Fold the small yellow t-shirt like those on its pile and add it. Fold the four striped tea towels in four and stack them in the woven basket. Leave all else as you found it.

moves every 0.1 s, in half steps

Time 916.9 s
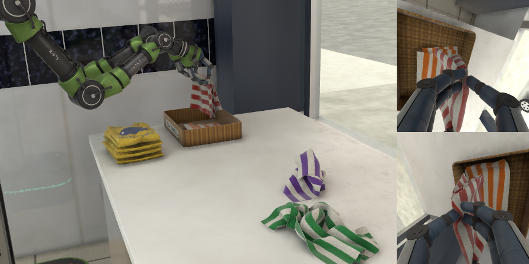C518 R502604728543588520414547478000t500489644i512505644m488504647e398597666 L489604765546588512579454540000t500512645i512496646m488494646e370597744

hold
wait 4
R518498505501500498500 L518498503501500498500
R536498511501498496500 L538498508501498496500
R554498514500498494500 L556500513500498494500
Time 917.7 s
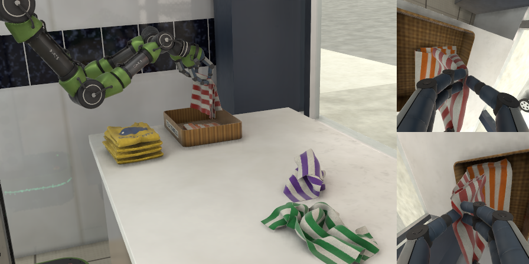C518 R504604728543588521415547478000t500489644i512505644m488504647e399596666 L491604766546588512578453540000t500512645i512496646m488494646e371596744

R563498516500498494500 L565500515500498494500
R565500515502498493500 L565500517502498493500
R563498516502496493500 L565498515502498493500
R562498514502496491500 L565498515502496491500i500518490
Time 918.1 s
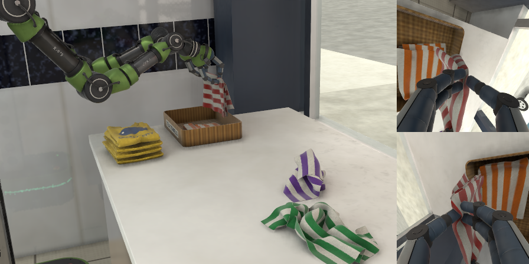C518 R514605731546586522416550477000t500489644i512505644m488504647e405591669 L502605768549586513577450541000t500512645i512496646m488494646e378591745

R560498514502496491500 L563500516502496491500
R561500516502498491500 L563502516
R561504516502498493500 L563506516502498493500
R559512519502498493500 L561514516502498493500
